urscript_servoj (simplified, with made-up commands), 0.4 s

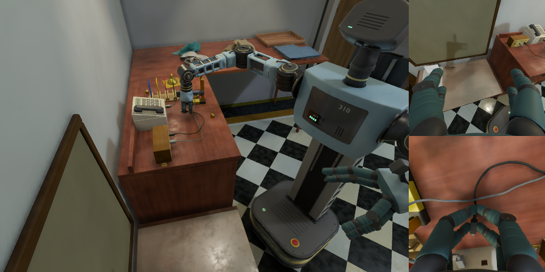R joints 80 95 -87 86 -90 82 115, 376 -592 34, 2 -3 -100, 55 84 -1, 0, tips 18 -4 131, 19 5 131, -19 5 130, -19 -18 130. L joints 25 59 16 136 -90 85 -78, 428 218 288, 63 -54 -56, -62 -78 6, 112, tips 19 66 131, 19 -66 131, -19 -66 131, -19 66 131. Torso joints 599. Base. Camera 808 277 715, -39 -63 -67, -84 54 -2
right: servoj([1.3999, 1.6563, -1.5137, 1.5049, -1.5731, 1.4300, 2.0009])
right: rq_move(255)
right: set_thumb([0.018, -0.004, 0.131])
right: set_index([0.019, 0.005, 0.131])
right: set_middle([-0.019, 0.005, 0.130])
right: set_ring([-0.019, -0.018, 0.130])
left: servoj([0.4278, 1.0262, 0.2790, 2.3740, -1.5774, 1.4757, -1.3592])
left: rq_move(0)
left: set_thumb([0.019, 0.066, 0.131])
left: set_index([0.019, -0.066, 0.131])
left: set_middle([-0.019, -0.066, 0.131])
left: set_ring([-0.019, 0.066, 0.131])
set_torso([0.599])
set_base([0.000, 0.000, 0.0000])

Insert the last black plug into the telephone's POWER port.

right: servoj([1.4221, 1.4494, -1.4544, 1.3538, -1.6066, 1.5166, 1.7507])
right: set_thumb([0.018, 0.024, 0.111])
right: set_index([0.019, -0.035, 0.096])
right: set_middle([-0.019, -0.033, 0.099])
right: set_ring([-0.019, 0.022, 0.104])
left: servoj([0.4266, 1.0256, 0.2807, 2.3748, -1.5771, 1.4763, -1.3592])
set_base([0.000, 0.000, -0.0001])
